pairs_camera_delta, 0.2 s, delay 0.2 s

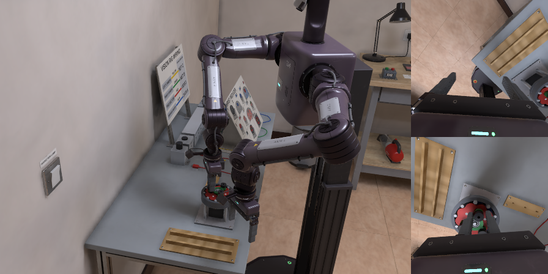R 22 187 1637, -3 88 47, -20 -46 86, 29. L 116 291 1373, -3 88 48, -47 -43 77, 109. Base. Camera 1069, 3 -88 -47

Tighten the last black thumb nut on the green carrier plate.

R: position x=+0 y=+0 z=+0 rotation rx=+1.4 ry=-44.7 rz=-23.9 | L: position x=+0 y=+1 z=+0 | base forward=+0 left=+0 turn_left=+0.0
